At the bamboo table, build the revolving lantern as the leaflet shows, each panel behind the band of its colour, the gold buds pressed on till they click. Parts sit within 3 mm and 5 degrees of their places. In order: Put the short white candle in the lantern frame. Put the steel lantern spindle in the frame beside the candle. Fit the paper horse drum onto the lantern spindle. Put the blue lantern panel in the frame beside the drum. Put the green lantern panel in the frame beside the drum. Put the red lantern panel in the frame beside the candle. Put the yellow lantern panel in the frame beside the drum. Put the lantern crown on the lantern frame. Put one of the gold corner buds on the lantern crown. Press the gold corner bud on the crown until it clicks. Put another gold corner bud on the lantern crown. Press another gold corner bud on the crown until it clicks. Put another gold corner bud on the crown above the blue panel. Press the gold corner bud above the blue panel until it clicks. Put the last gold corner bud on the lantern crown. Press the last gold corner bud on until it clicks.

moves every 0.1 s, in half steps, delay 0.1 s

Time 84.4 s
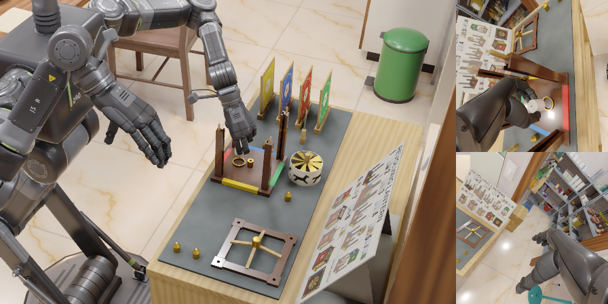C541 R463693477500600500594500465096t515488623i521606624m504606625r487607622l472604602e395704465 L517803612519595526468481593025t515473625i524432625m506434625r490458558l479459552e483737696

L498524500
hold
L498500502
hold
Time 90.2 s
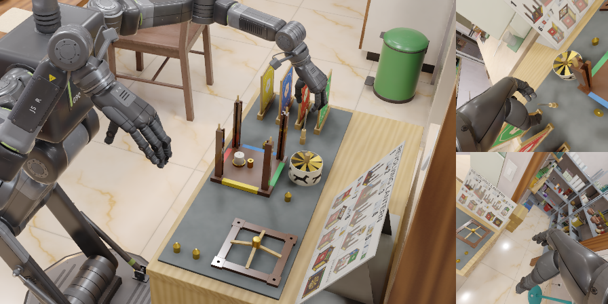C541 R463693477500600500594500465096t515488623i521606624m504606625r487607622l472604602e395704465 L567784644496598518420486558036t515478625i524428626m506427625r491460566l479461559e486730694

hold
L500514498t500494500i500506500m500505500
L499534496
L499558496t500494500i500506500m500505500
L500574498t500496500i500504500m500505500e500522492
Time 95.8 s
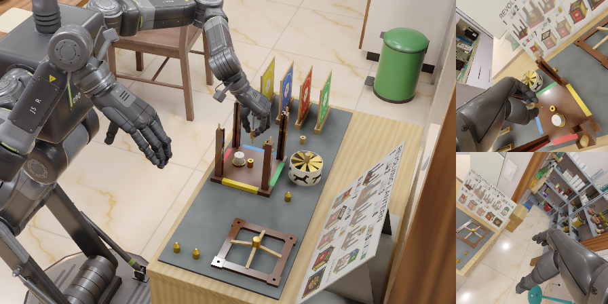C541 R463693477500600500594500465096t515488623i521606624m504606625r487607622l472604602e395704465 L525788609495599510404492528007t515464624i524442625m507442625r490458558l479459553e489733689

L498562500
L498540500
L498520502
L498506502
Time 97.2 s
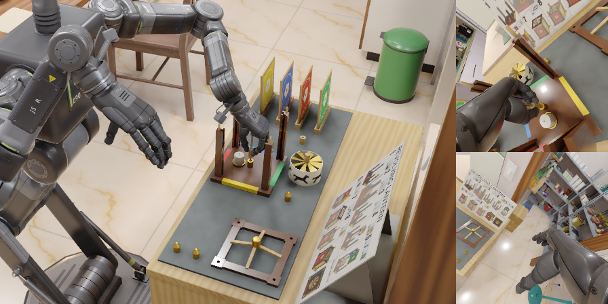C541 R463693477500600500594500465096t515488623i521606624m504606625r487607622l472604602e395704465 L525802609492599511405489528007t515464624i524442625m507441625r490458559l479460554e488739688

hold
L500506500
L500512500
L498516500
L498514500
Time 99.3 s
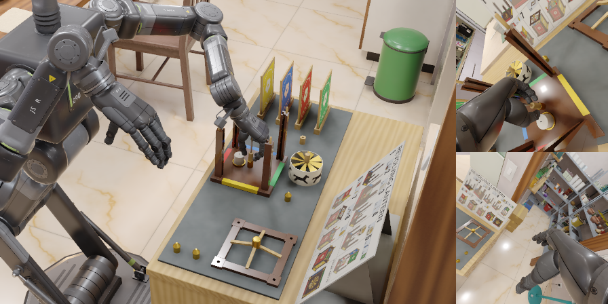C541 R463693477500600500594500465096t515488623i521606624m504606625r487607622l472604602e395704465 L525805609492599511405489528024t515473625i524434625m507433625r490459562l478460556e488741687

L498492500t500502500i499498500m500498501r500500502l500500502
L498476500t500506500i500494500m500494501r500500502e504484501
L498452502i500494500
L498426502m500496500
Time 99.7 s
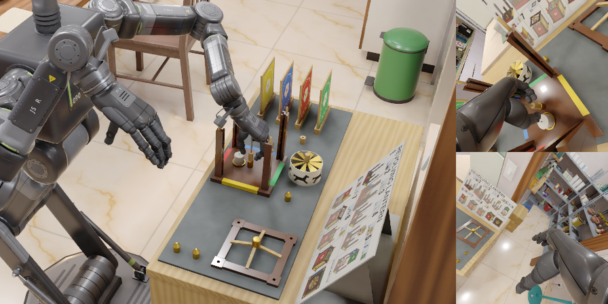C541 R463693477500600500594500465096t515488623i521606624m504606625r487607622l472604602e395704465 L525802609492599511405490528032t515477625i524430625m507429626r490459565l478460558e488738688

L504406501500498500500l500501501
L516392499500492498500
L531394500498486498500e514456487
L553414497497476497500l501500501e519462473
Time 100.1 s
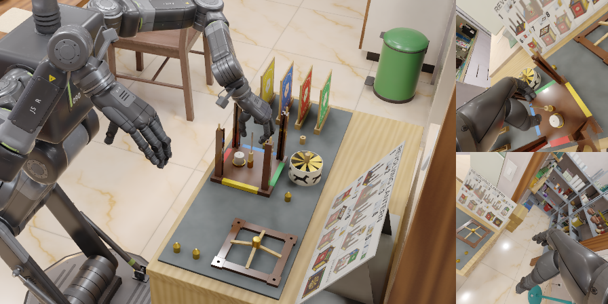C541 R463693477500600500594500465096t515488623i521606624m504606625r487607622l472604602e395704465 L527783608493599510403491524038t515479625i524427625m507427626r490459566l478461559e490730687

L573434497497468495500
L583462495495464495500
L585482496494462493500
L585502496496460491500
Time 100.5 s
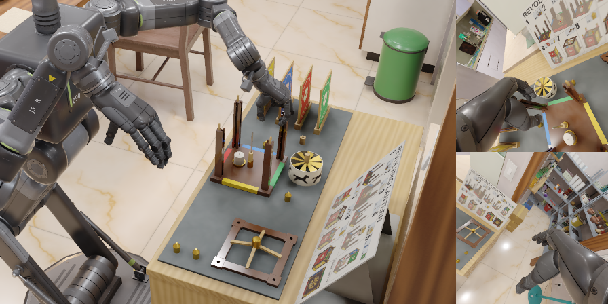C541 R463693477500600500594500465096t515488623i521606624m504606625r487607622l472604602e395704465 L543771607494600505400494502038t515480625i524427625m507427626r490459566l479461560e494727679

L583518497496462491500
L579544496494464493500e515516446
L569568496496468493500
L549586498499478494500
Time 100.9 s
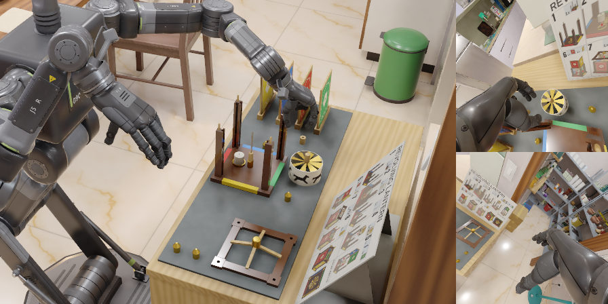C541 R463693477500600500594500465096t515488623i521606624m504606625r487607622l472604602e395704465 L560777605497600501403498475038t515480625i524427625m507427626r490459566l479461560e498730667

L527588500499488496500
L509570504
L501548504
L498524502
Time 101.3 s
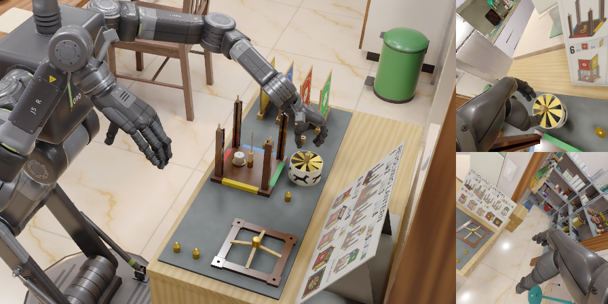C541 R463693477500600500594500465096t515488623i521606624m504606625r487607622l472604602e395704465 L566793605499600500406499467038t515480625i524427625m507427626r490459566l479461560e497737663

L498508500500500498500
L498500500
hold
hold
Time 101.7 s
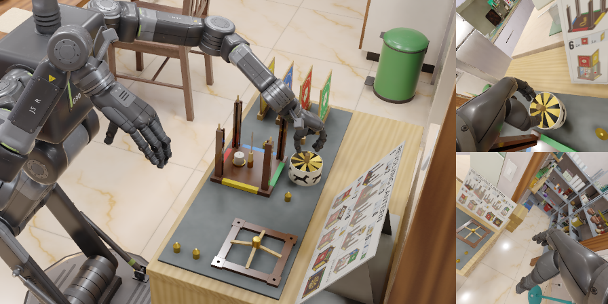C541 R463693477500600500594500465096t515488623i521606624m504606625r487607622l472604602e395704465 L566795605500600500406500467038t515480625i524427625m507427626r490459566l479461560e497738662

L498500502t500498500m500501500
L500514500t500494500i500505500m500506500
L500526500
L500532500t500495500i500505500m500506500
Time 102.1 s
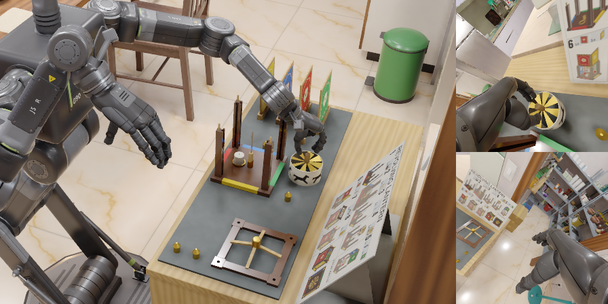C541 R463693477500600500594500465096t515488623i521606624m504606625r487607622l472604602e395704465 L566798605500600500406500467029t515475625i524430625m507431626r490459566l479461560e497740662

L500528502t500496500i500505500m500504500e498510492
L500516502t501492498i500504499m500504498r500500499l500500499e499502496
L498504502t500498500i500502500m500501500r500501500l500501500
Li500501500
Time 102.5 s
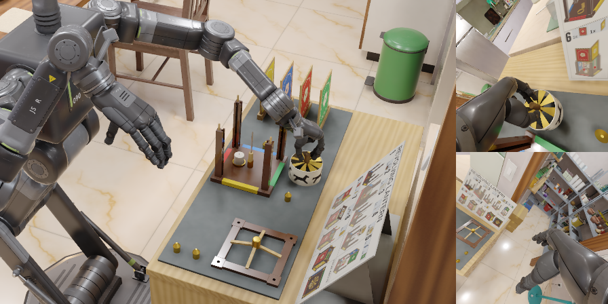C541 R463693477500600500594500465096t515488623i521606624m504606625r487607622l472604602e395704465 L566803605500600500406500467018t515469624i523435625m507436624r490460565l479461559e497741661

Lr500500501
hold
Ll500499500
Lt500494500i500504500m500506500
hold
Lt500494500i500505500m500506500
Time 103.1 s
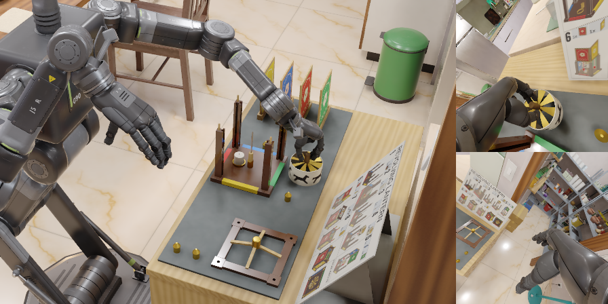C541 R463693477500600500594500465096t515488623i521606624m504606625r487607622l472604602e395704465 L566803605500600500406500467013t515467625i524438625m507439626r490460566l479461560e497741661

Lt500494500i500505500m500506500
Lt500500499i500505500m500501499
Lt500497499i500501500m500502499
Lt500492498i499501499m499504498r500500499l500500499
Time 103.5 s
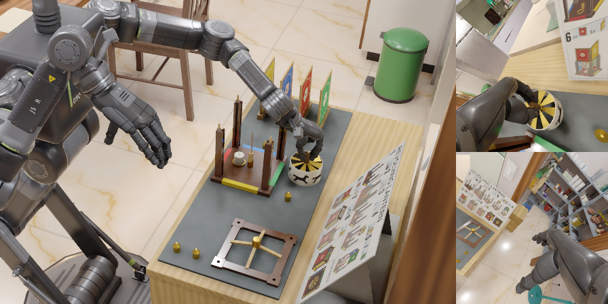C541 R463693477500600500594500465096t515488623i521606624m504606625r487607622l472604602e395704465 L566803605500600500406500467011t515467625i524442626m507441626r490460566l479461560e497741661

Lt501490498r500500497l500500497
L498494502t501492498
L498482502t501494498i500503499r500500497
L498478502t500495498r500500497l501499498
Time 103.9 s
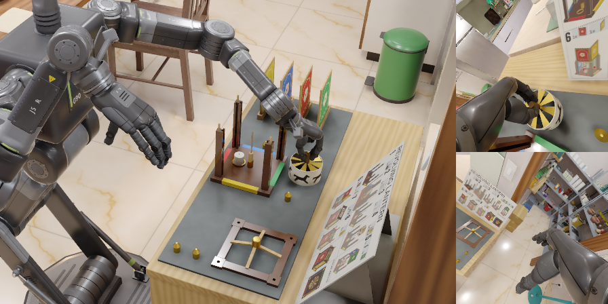C541 R463693477500600500594500465096t515488623i521606624m504606625r487607622l472604602e395704465 L566801605500600500405500467009t515464625i523440625m506441626r490460563l478461557e497740661

Ll501499498
L498496502
Lr499499498l500500499
hold
L498496502
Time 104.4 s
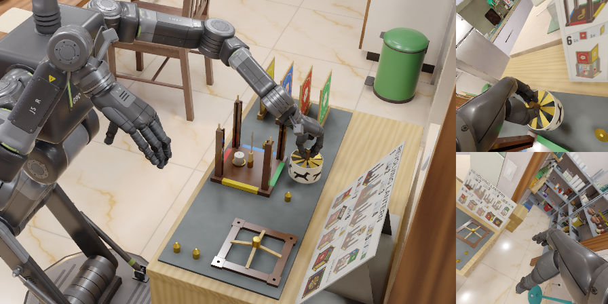C541 R463693477500600500594500465096t515488623i521606624m504606625r487607622l472604602e395704465 L566800605500600500406500467009t515465624i524441625m506441626r490459560l479460555e497740661

hold
hold
hold
L498480502
L498460502
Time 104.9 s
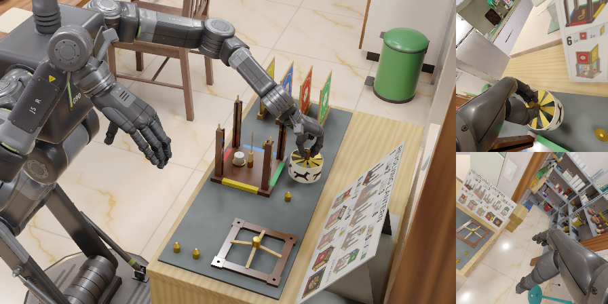C541 R463693477500600500594500465096t515488623i521606624m504606625r487607622l472604602e395704465 L566799605500600500406500467009t515465624i524441625m506441626r490459560l479460555e497739661

L500432500
L498412500
L498396500e508448507
L498394502
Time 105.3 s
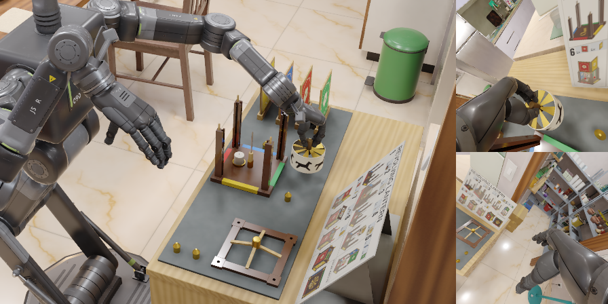C541 R463693477500600500594500465096t515488623i521606624m504606625r487607622l472604602e395704465 L566785604500600500405500467009t515465624i524441625m506441626r490459560l479460555e498732663

L498390502
L493392504500502500500
L480394504500506500500
L462400506500512500500e495454526
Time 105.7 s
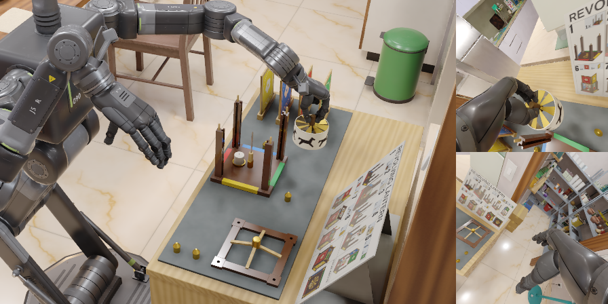C541 R463693477500600500594500465096t515488623i521606624m504606625r487607622l472604602e395704465 L565762605501600500405501468009t515465624i524441625m506441626r490459560l479460555e499722664

L438418507502522500500
L417438512502530500500t499493498l500500499
L404464510502534498500i499503499m500504498r500499499
L400488511502536498500t499492498i499504499m500505498
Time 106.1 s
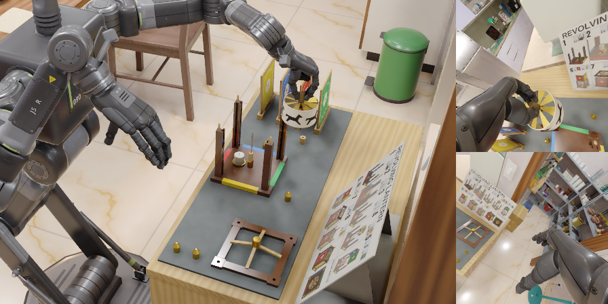C541 R462693477500600500594500465096t515488623i521606624m504606625r487607622l472604602e395705465 L551747606502600501401502485009t515465624i524441625m506441626r490459560l478460554e496717675

L400514511502536500500t500492498r500499498l501499499
L404534510500536502500e472518561
L420562507500530502500l500499499e474522551
L438582507500522500500
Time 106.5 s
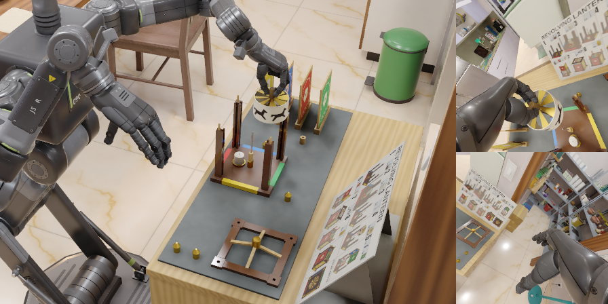C541 R463693477500600500594500465096t515488623i521606624m504606625r487607622l472604602e395704465 L531751608504600501401504510009t514465625i524442625m506441626r490458558l479459553e490721688

L460592504500514500500t500493498i499502499m500504498
L480586502t500494498l501501500
L492568502r500500501l501501501
L498544502
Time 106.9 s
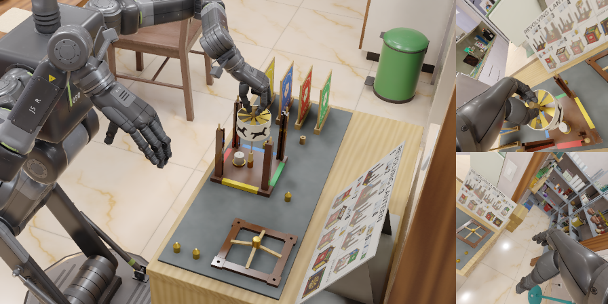C541 R463693477500600500594500465096t515488623i521606624m504606625r487607622l472604602e395704465 L524769608504600501402504519009t514465624i523441625m506441626r490458558l478459553e488728691

L498520502m500503499
L498506500
hold
hold
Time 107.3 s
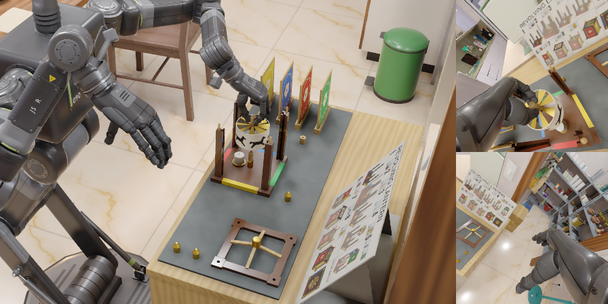C541 R463693477500600500594500465096t515488623i521606624m504606625r487607622l472604602e395704465 L524773608504600501402504519009t514465624i523441625m506441626r490458559l479460554e487730691

hold
L500502502502500500500
L500506502
L498512500
L498514500
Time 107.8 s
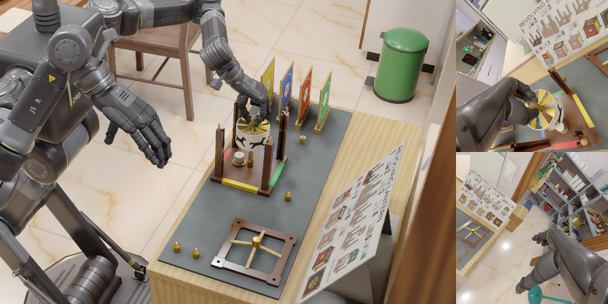C541 R463693477500600500594500465096t515488623i521606624m504606625r487607622l472604602e395704465 L525774609504600502402504518009t514465624i523441625m506441626r490458559l479460554e488730691

L498512500
hold
hold
hold
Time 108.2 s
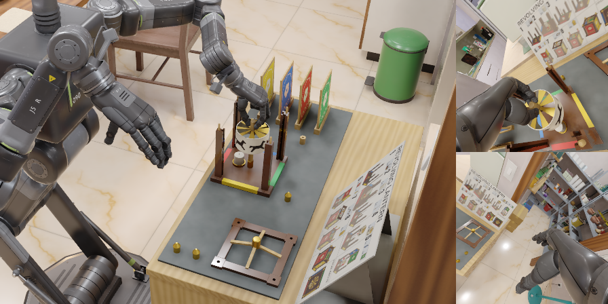C541 R463693477500600500594500465096t515488623i521606624m504606625r487607622l472604602e395704465 L525777608504600502402503519009t514465624i523441625m506441626r490458559l479460554e488731691

L498506502
L498514502
L498516502
L498514502
L498508502
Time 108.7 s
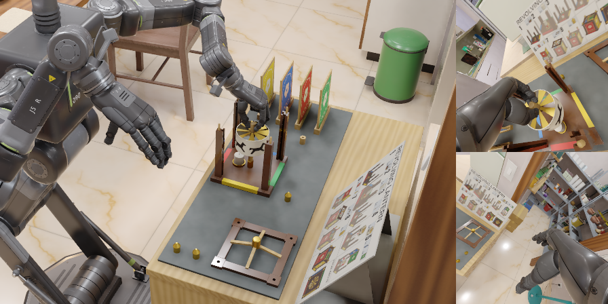C541 R463693477500600500594500465096t515488623i521606624m504606625r487607622l472604602e395704465 L525779608504600502402503519009t514465624i523441625m506441626r490458559l479460554e487732691

hold
hold
L498500500t500496499r500500501
Lt500499500i500501500m500501500r500500501
Lt500501500i500499500m500499500r500500499
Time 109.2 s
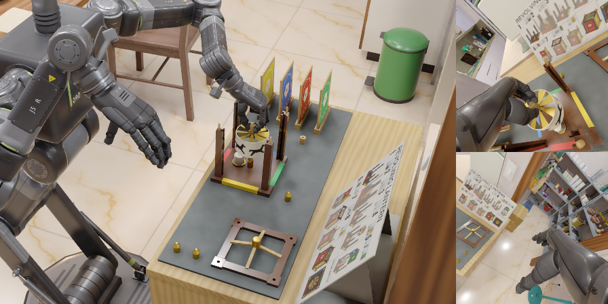C541 R463693477500600500594500465096t515488623i521606624m504606625r487607622l472604602e395704465 L525780608504600502402504519009t514465624i523441625m506441626r490458559l479460554e487733691

Lt500501500i500498500m500498500r500500499
Lt500502500i500498500m500498500
Lt500502500i500497500m500497500
Lt500506500i500494500m500494500r500500501l500500501
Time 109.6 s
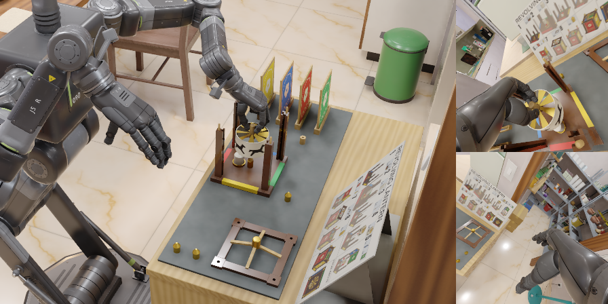C541 R463693477500600500594500465096t515488623i521606624m504606625r487607622l472604602e395704465 L525781608504600502402503519013t514467625i523439625m506439626r490458559l479460554e487733691

Lt501507500i500493500m500493500r500500502l500501502
Ll501502503
Lm500497499r500500502l501502503
L498494502r500500502
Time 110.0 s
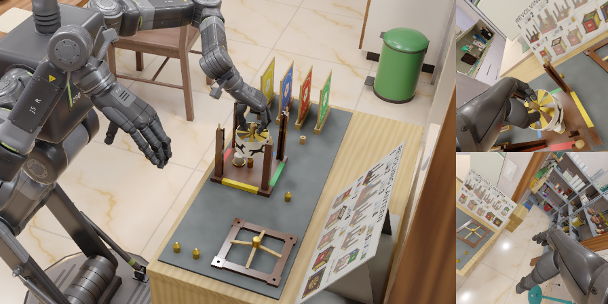C541 R463693477500600500594500465096t515488623i521606624m504606625r487607622l472604602e395704465 L525781608504600502402503519027t515474625i523432625m506432626r490458561l479461556e487733691

L502480508l500500502e500484502
L506464517502500500500r500500502
L513456542504502499500r500500502
L523460569506506499500l500500501
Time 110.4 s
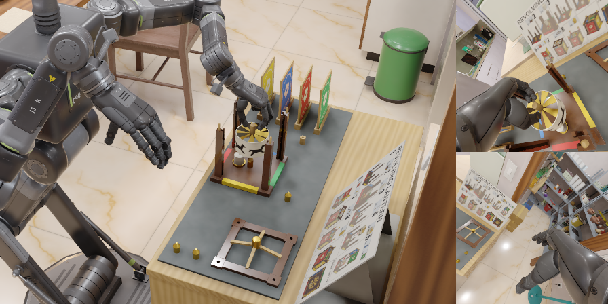C541 R463693477500600500594500465096t515488623i521606624m504606625r487607622l472604602e395704465 L526776611504600503402504519028t515475625i523432625m506431625r490458563l479462558e486729694

L531472589508506498500r500501501
L536484601508506500500r500501501l500499501
L539492604508506500500
L538498602510506498500r500501501
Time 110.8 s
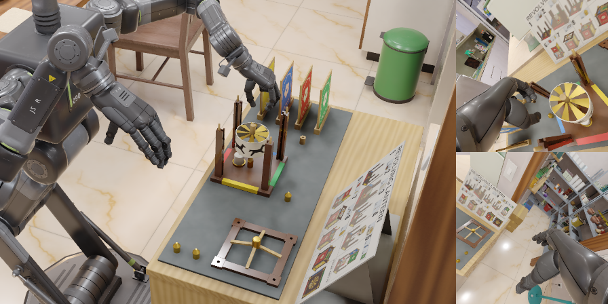C541 R463693477500600500594500465096t515488623i521606624m504606625r487607622l472604602e395704465 L533771630505600508403503523028t515475625i523432625m506431625r490459565l478461559e476726707

L538500602510508498500r500501501
L538498602510508498500
L538498602508506498500
L538500602508506498500
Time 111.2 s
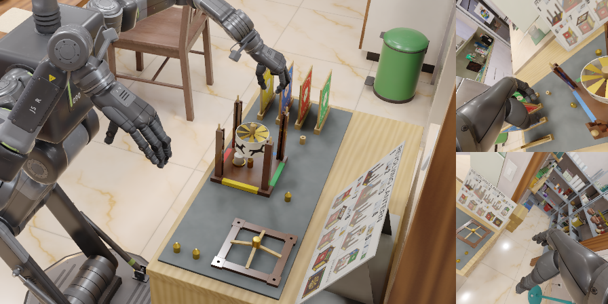C541 R463693477500600500594500465096t515488623i521606624m504606625r487607622l472604602e395704465 L541771651507599515404502529028t515475625i523432625m506431625r490460566l478461559e466724715

L538500602510506498500
L536500601510506498500
L534504595508506498500
L532508583508506498500
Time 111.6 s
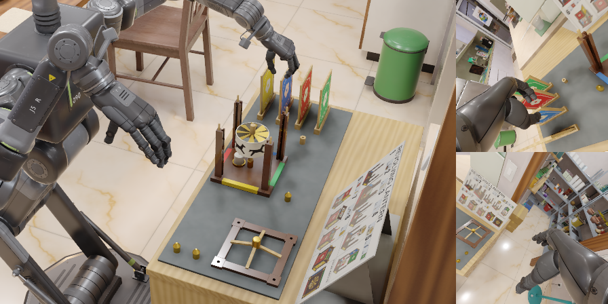C541 R463693477500600500594500465096t515488623i521606624m504606625r487607622l472604602e395704465 L550771673508597521406501533028t515475625i523432625m506431625r490460566l478461559e460723719

L521514559506504499500
L512516536504502499500
L505510515
L501502506
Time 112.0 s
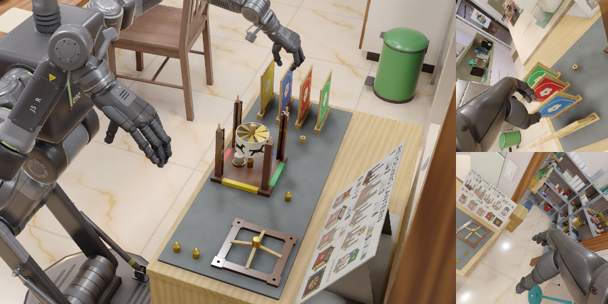C541 R463692477500600500594500465096t515488623i521606624m504606625r487607622l472604602e395704465 L554775684509597524407500536028t515475625i523432625m506431625r490460566l478461559e459723720

hold
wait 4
L500498498
L499498496
hold
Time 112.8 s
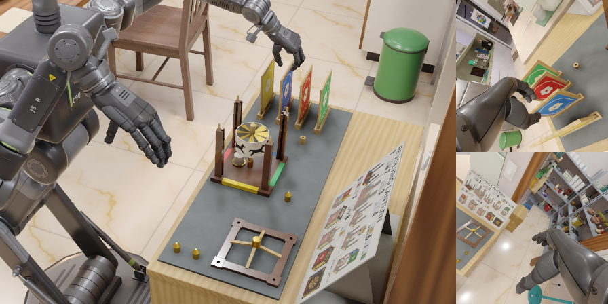C541 R463693477500600500594500465096t515488623i521606624m504606625r487607622l472604602e395704465 L554775684509597524406500535028t515475625i523432625m506431625r490460566l478461559e459723720

hold
hold
L500516498t500494500i501504500m500505500
L502532498m500509500
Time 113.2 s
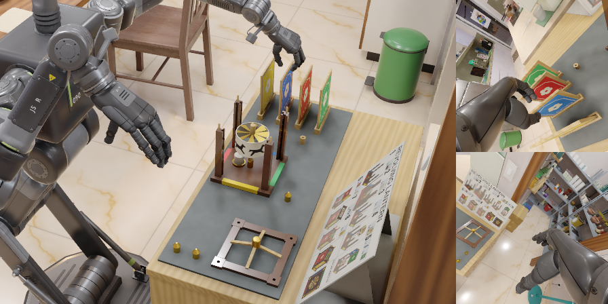C541 R463692477500600500594500465096t515488623i521606624m504606625r487607622l472604602e395704465 L554776684509597524407500535026t515474625i523433625m506432625r490460566l478461559e459723720

L502540498t500494500i500504500m500504500e506500499
L500534498t500495500i500504500m500505500
L500518500i500504500
L498506500t500499499i499500500m500501500
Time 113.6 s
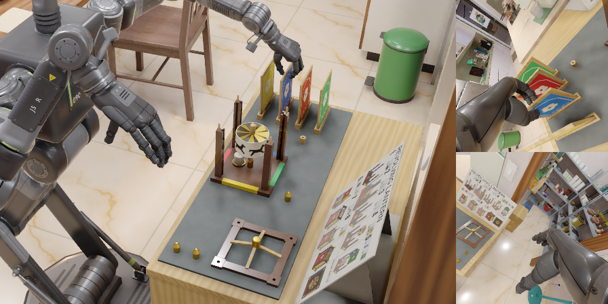C541 R463693477500600500594500465096t515488623i521606624m504606625r487607622l472604602e395704465 L555783684509597524407500535013t515467625i524438625m506439625r490460566l478461559e460723719

Lt500492498i499504499m500503499r500500499l501500499
Lt499500500i500502500m500501500r500500501l501500500
Lt500500501m500502500
Lt500499501i501503501m500504501r500500501
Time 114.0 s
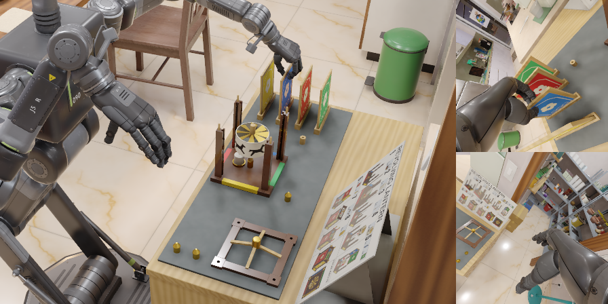C541 R463693477500600500594500465096t515488623i521606624m504606625r487607622l472604602e395704465 L555783684509597524407500535009t515464624i524440625m506441625r490460566l479461559e460723719

Lt500496500i500504500
Lt500495500i500505500m500505500
Lt500495500i500506500m500506500
Lt500500499i500505500m500501500
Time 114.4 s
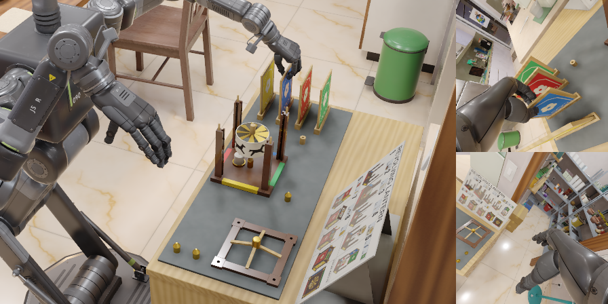C541 R463693477500600500594500465096t515488623i521606624m504606625r487607622l472604602e395704465 L555783684509597524407500535002t515462625i524445626m506445626r490460566l479461559e460723719

Lt501495498i499501499m500502498r500500499
Lt501490496i499502498m500503497r500500497l500500498
Li499501498
Li499503499r500500497l500500497
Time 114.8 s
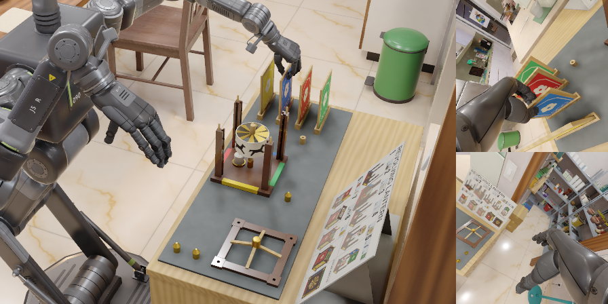C541 R463693477500600500594500465096t515488623i521606624m504606625r487607622l472604602e395704465 L555783684509597524406500535001t515461624i524445625m507445625r490460564l479461558e460723719

L500492498r500500497
L498480498i499504499r500500497l500500498
L498470498r500500497l500500498
L498468500
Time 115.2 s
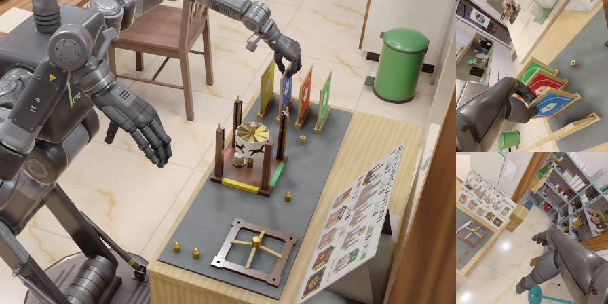C541 R463693477500600500594500465096t515488623i521606624m504606625r487607622l472604602e395704465 L555780684509597524406500535001t515461624i524445626m507445625r490460561l479460555e460723719

L498472498r500499498l500499498
L500480498
hold
Lr499499499l500499498
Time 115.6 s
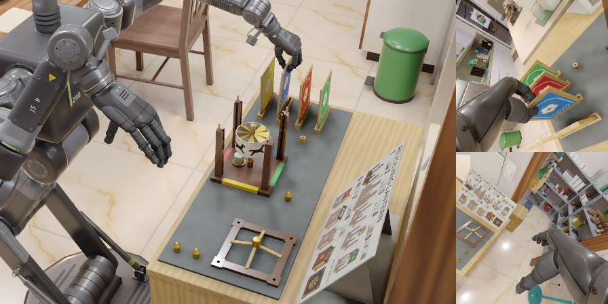C541 R463693477500600500594500465096t515488623i521606624m504606625r487607622l472604602e395704465 L555776684509597524406500535001t515461624i524445626m507445625r491459559l479460553e460723719

hold
hold
L493486487500510500500t500492498r500499499
L488472472500522500500
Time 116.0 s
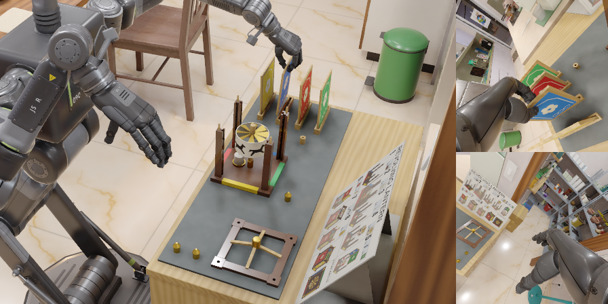C541 R463693477500600500594500465096t515488623i521606624m504606625r487607622l472604602e395704465 L554776683510597524407500538001t515461624i524445626m507445625r490459558l478459552e460722719

L482460463500530500500
L481456457500534500500
L480452453498538500500
L479454451498538502500
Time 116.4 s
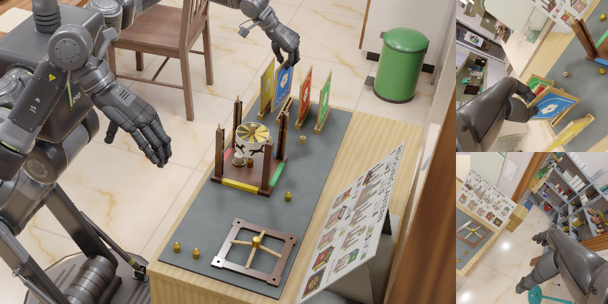C541 R463693477500600500594500465096t515488623i521606624m504606625r487607622l472604602e395704465 L551767674515597520419500559001t515461624i524445626m507445625r490458557l478459552e459721720

L479454451498538502500
L479454451498538502500
L480454453498538500500
L480454453498536500500
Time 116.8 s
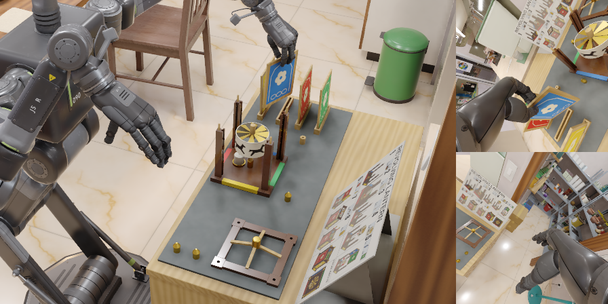C541 R463693477500600500594500465096t515488623i521606624m504606625r487607622l472604602e395704465 L547758664519597515439500579001t515461624i524445626m507445625r490458557l478459552e460721719

L480454453498536502500
L480454453498538502500
L482454453498538502500
Re500500500 L482454453498536502500e527488482
